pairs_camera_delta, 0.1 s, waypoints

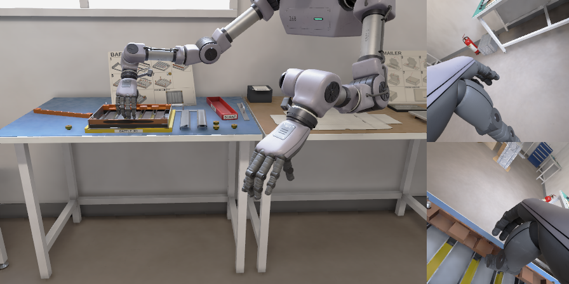R -319 -112 1393, -1 94 34, 6 34 -94, 34, tips 15 22 124, 23 71 125, 5 72 125, -13 72 122, -33 72 109. L 123 87 756, -1 94 34, 84 -18 51, 96, tips 15 12 123, 26 -105 124, 5 -106 125, -16 -106 122, -40 -102 103. Base. Camera 1225, 1 -94 -34

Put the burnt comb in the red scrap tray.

R: position x=+1 y=+19 z=+7 rotation rx=+0.2 ry=+0.4 rz=+0.4 grip=-1 thumb thumb_x=+0 thumb_y=+0 thumb_z=+0 index index_x=+0 index_y=+0 index_z=+0 middle middle_x=+0 middle_y=+0 middle_z=+0 ring ring_x=+0 ring_y=+0 ring_z=+0 little little_x=+0 little_y=+0 little_z=+0 | L: position x=+0 y=+0 z=+0 | base forward=+0 left=+0 turn_left=+0.0
